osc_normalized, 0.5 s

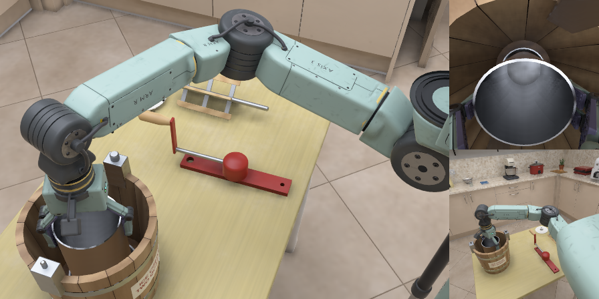R 653 378 162, 1 0 -100, 79 61 1, 109. Base. Camera 222 649 887, 35 -56 -75, -85 -53 0

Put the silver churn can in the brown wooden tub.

[0.002, 0.002, 0.009, -0.010, 0.016, 0.000, -1.00, 0.000, 0.000, 0.000]
